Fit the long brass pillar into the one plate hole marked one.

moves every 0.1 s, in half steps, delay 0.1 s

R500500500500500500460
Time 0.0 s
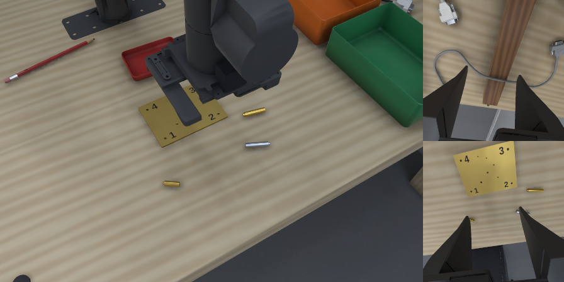C555 R500600342498600503586500551075 L628602417499600502586500551075

R506502503494508501460
R515506505486520502469
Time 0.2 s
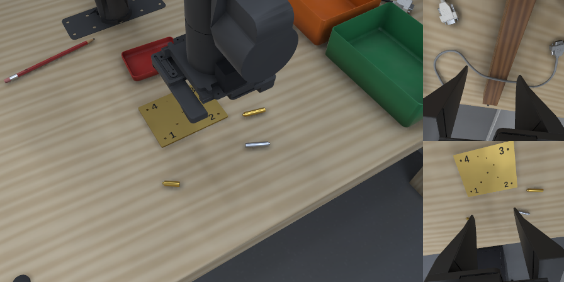C555 R500600342498600503586500551059 L628602417499600502586500551075

R523510508479530503500
R529510511475534502500
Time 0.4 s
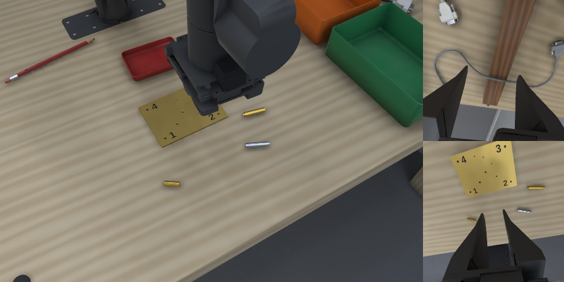C555 R502601342498600498590503544028 L628602417499600502586500551075

R531510511475534502500
R530510513475536504500
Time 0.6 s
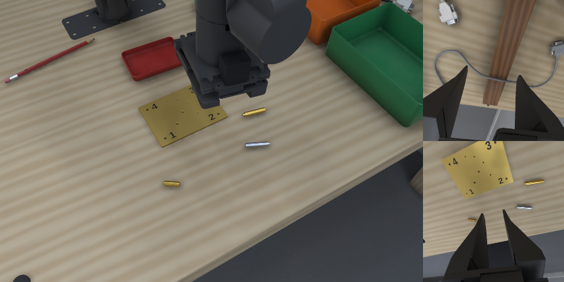C555 R504602343496599491594507533028 L628602417499600501586500551075

R531512511475536504500
R530512513475534504500
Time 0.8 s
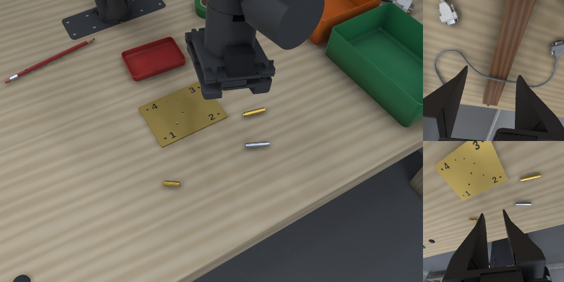C555 R507603344493598483597511521028 L628602417499600501586500551075

R531512511475534502500
R531514511475534502500
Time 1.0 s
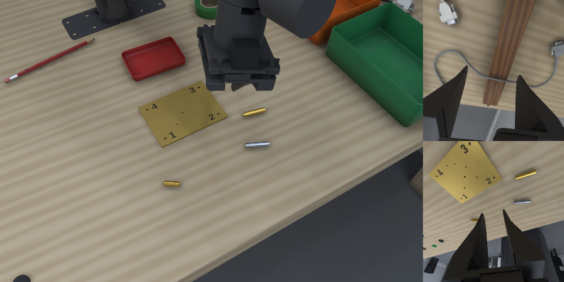C555 R510605345489597477599513509028 L628602417499600501586500551075

R529514511473534502500
R527516510473534504500
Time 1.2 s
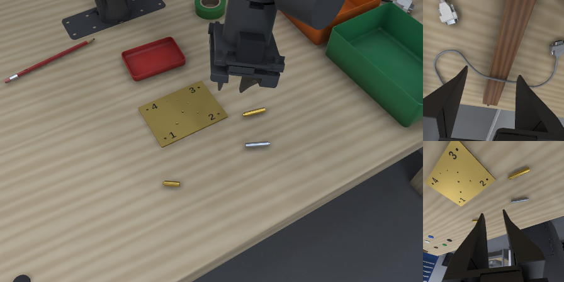C555 R512606346487595472599514500028 L628602417499600502586500551075

R525516508475534504500
R525514508475536504500
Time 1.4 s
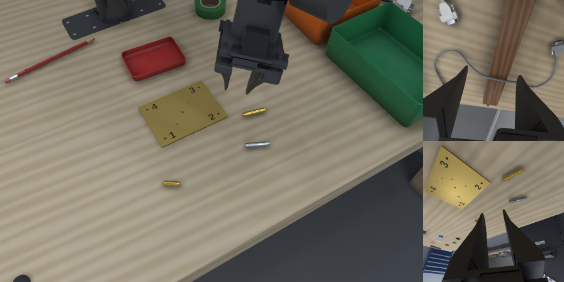C555 R515608348481592465598515485028 L628602417499600502586500551075

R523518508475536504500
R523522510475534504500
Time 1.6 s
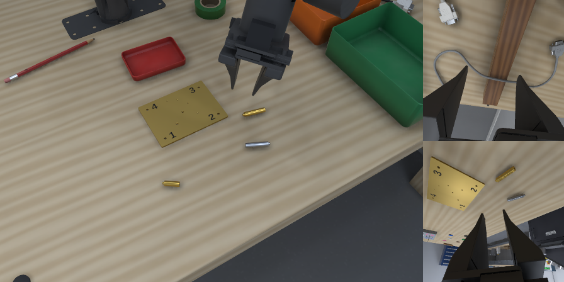C555 R518609348476588460595513472028 L628602417499600501586500551075

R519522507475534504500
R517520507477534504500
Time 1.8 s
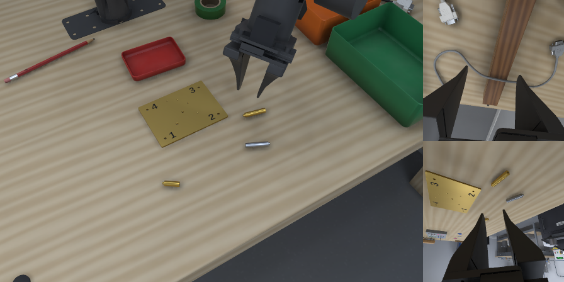C555 R520611349470585456591512460028 L628602417499600502586500551075

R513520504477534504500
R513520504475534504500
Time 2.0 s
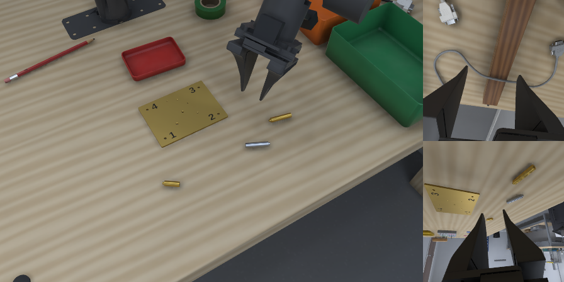C555 R521613350464581454586510449028 L628602417499600501586500551075

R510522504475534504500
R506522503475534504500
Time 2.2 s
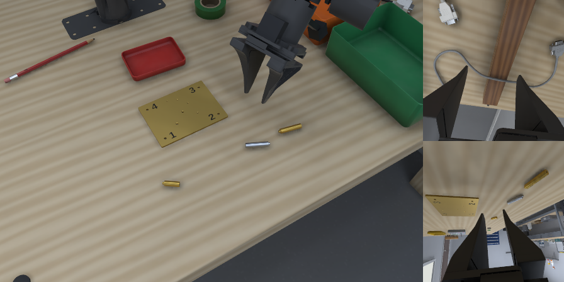C555 R522615350457577452579506439028 L628602417499600501586500551075

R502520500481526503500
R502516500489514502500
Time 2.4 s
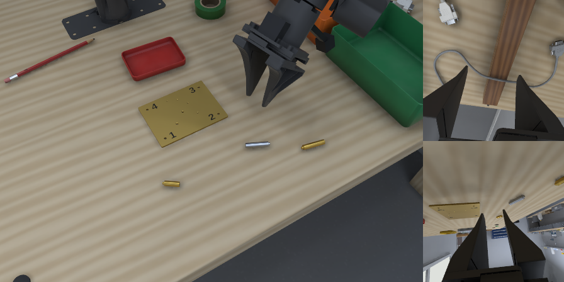C555 R523617350453573451574503432028 L628602417499600502586500551075

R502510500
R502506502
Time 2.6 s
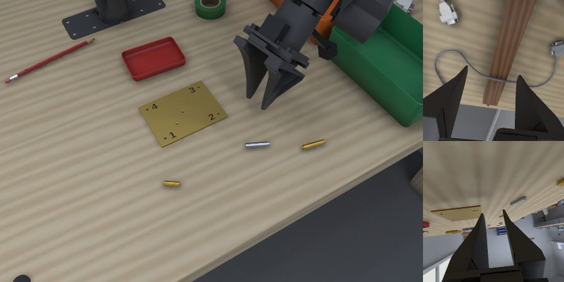C555 R523618350449571451569500428028 L628602417499600501586500551075

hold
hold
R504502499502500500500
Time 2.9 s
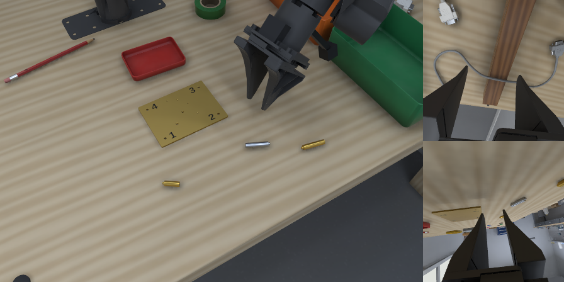C555 R523619350449571451569500428028 L628602417499600502586500551075

R520502487508506491500
R542500476513510480500
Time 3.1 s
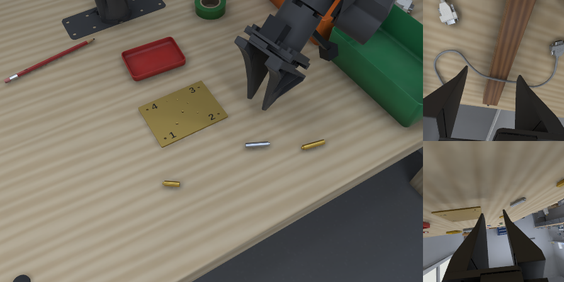C555 R523619350449571452569500427028 L628602417499600501586500551075

R552498466519514473500
R551496462521516473500
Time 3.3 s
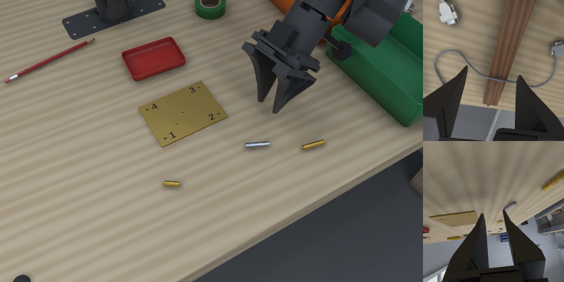C555 R528618347453578457566498425028 L628602417499600501586500551075

R551498460521516473500
R549500461521516471500
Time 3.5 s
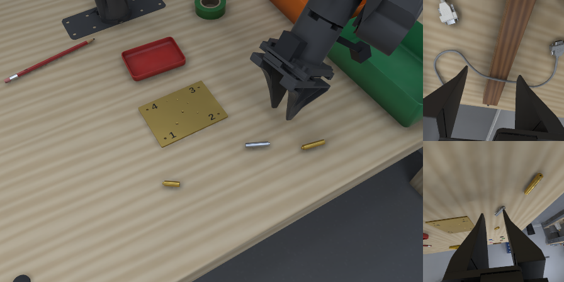C555 R533618344459584465562497421028 L628602417499600502586500551075

R544500467523514471500
R539502470523514473500
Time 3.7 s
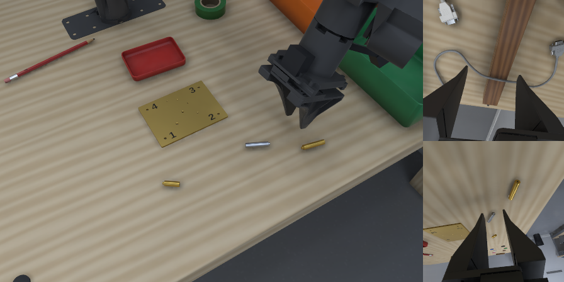C555 R538618340466590473557497418028 L628602417499600502586500551075

R535506473521516473500
R526512480521516473500
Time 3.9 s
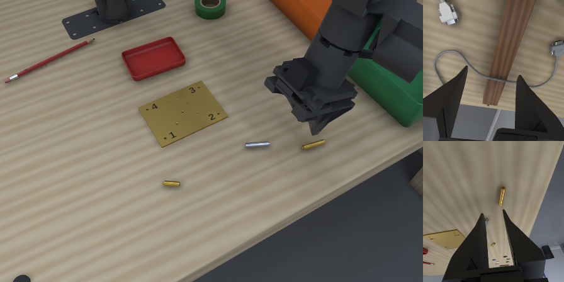C555 R541618338472594479554497416028 L628602417499600501586500551075

R514514488520514477500
R507514493515510482500
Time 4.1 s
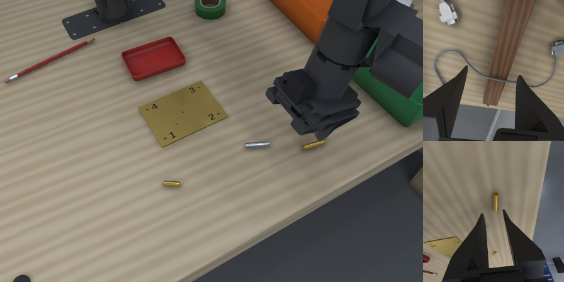C555 R544619336481598488548499413028 L628602417499600501586500551075

R505510497508506489500
hold
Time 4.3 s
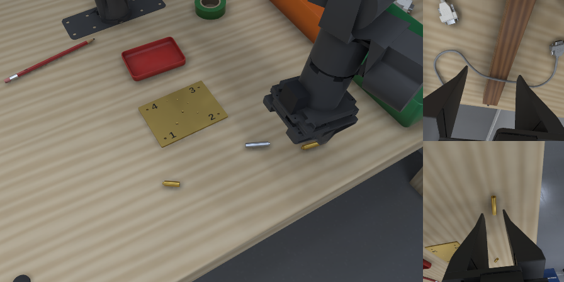C555 R545620335487599493546500411028 L628602417499600501586500551075

hold
hold
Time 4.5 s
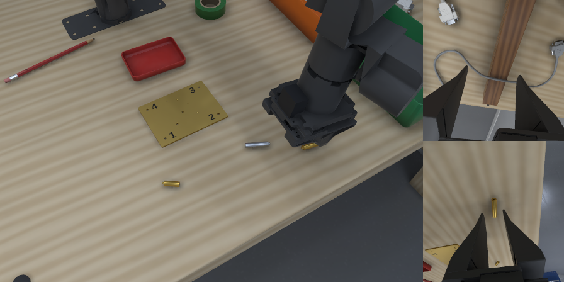C555 R545620335487599494545500411028 L628602417499600502586500551075

R495510495500500498500
R491520492
R491526494502502498500
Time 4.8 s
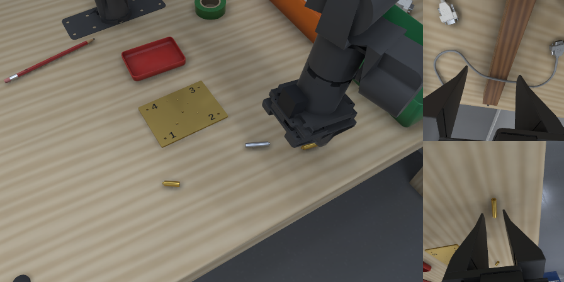C555 R544621335487599494546500411028 L628602417499600501586500551075

R496522497
R500514498
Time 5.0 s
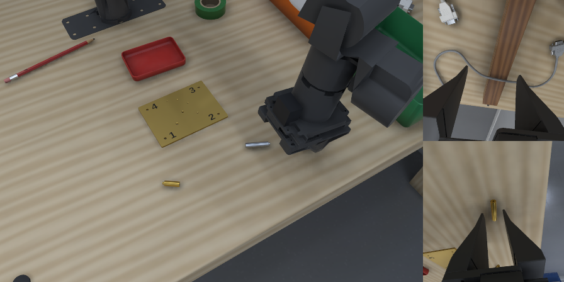C555 R543624335487599495545501411028 L628602417499600501586500551075

R500510500
hold
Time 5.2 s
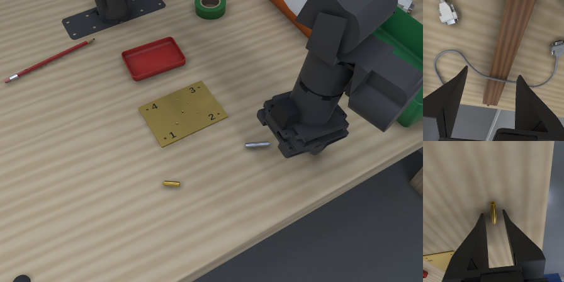C555 R543625335488599495545501411028 L628602417499600502586500551075

hold
R498510500502500500472
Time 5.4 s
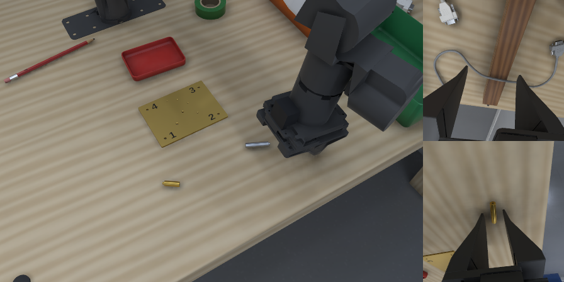C555 R544625335488599494545500411028 L628602417499600502586500551075

hold
hold
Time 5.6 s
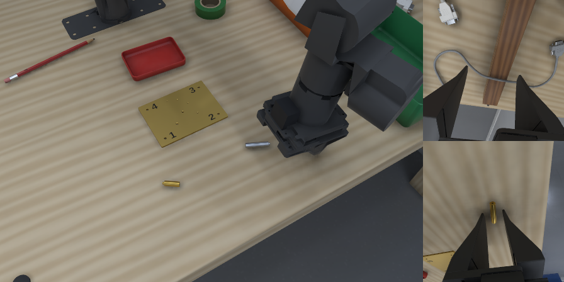C555 R543625334488599494545500411017 L628602417499600501586500551075

hold
hold
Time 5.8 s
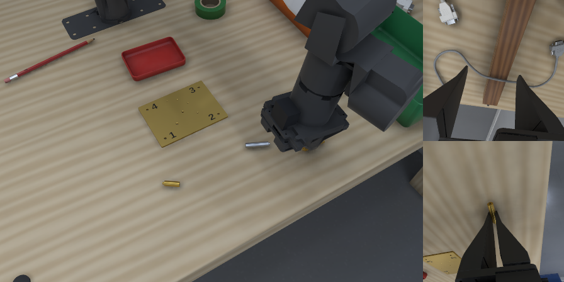C555 R544625334488599494545500411007 L628602417499600501586500551075

hold
R484490510502486500500
R469472519502472500500
R450466530500466500500
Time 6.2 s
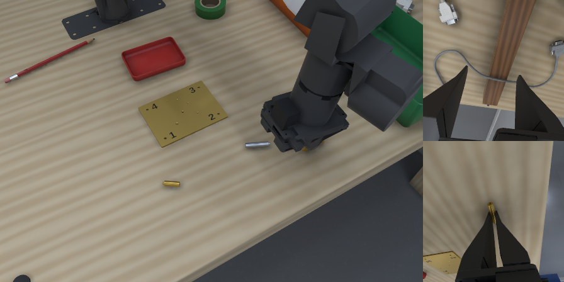C555 R543625335488599494547500412007 L628602417499600501586500551075

R440470531498468498500
R434484534498468498500
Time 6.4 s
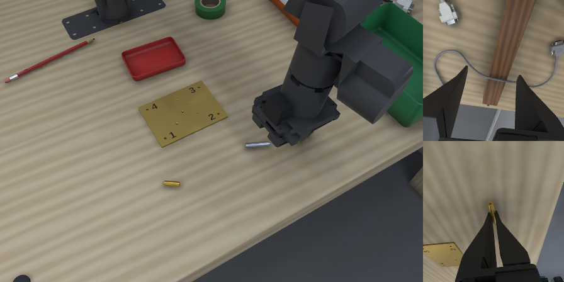C555 R538622338488599494557502418007 L628602417499600501586500551075

R434498532498468498500
R441516529498466498500
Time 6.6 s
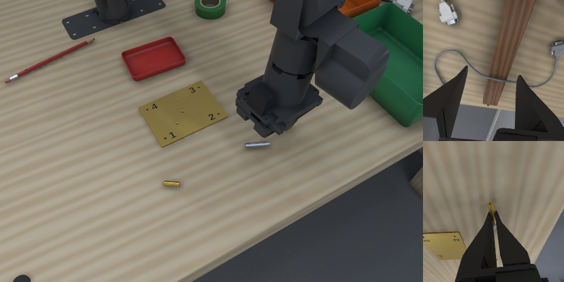C555 R534621340489599493563501423007 L628602417499600502586500551075

R451528525498466500500
R469526515498476500500
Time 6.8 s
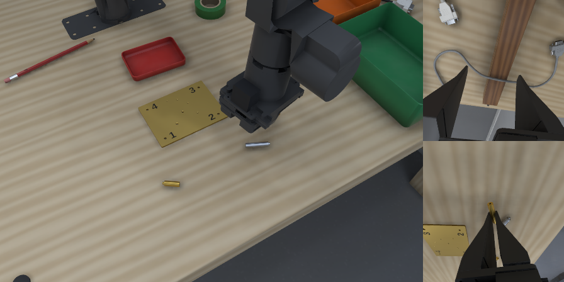C555 R526622344491599491573501432007 L627602417499600501586500551075

R487516506
hold
